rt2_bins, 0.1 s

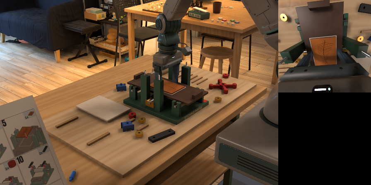R 503 -1 98, 0 0 -100, 0 100 0, 86. Base. Camera -224 935 615, 62 -66 -42, -74 -67 -2

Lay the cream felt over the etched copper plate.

0 128 128 138 128 128 128 57 128 128 128
